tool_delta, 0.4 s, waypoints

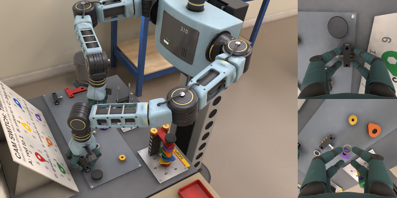R -126 804 841, -1 100 -1, 14 1 99, 21, tips 19 -19 131, 19 19 131, -19 16 130, -19 -15 130. L -148 858 635, 0 100 1, -85 0 -53, 28, tips 18 22 131, 19 -22 131, -19 -22 131, -19 22 131. Camera 887, 6 65 75, 100 -9 0

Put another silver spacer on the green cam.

R406541412499499500485t500502500i500497499m500500500r500500501 L500500500500500500499t500500500i500500500m500500500r500500500
